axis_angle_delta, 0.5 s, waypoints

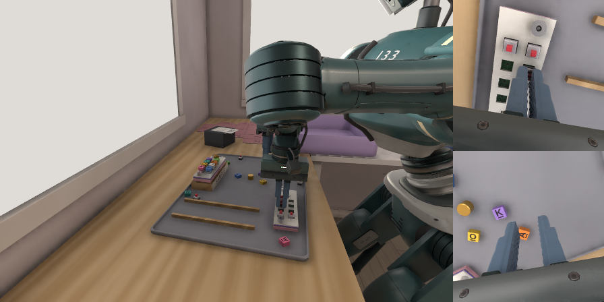R 329 -251 84, 0 0 -100, -41 -91 0, 24. L 303 44 49, 0 0 -100, 99 -12 0, 5. Base. Camera 376 629 390, 11 -94 -33, -99 -12 0

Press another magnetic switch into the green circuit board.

right position: 8.3 -8.5 -2.7; rotation: -0.32 -0.94 -0.08 0.1
left position: 0.0 0.0 -1.6; gripper: 0.0
base: 0.0 0.0 0.0
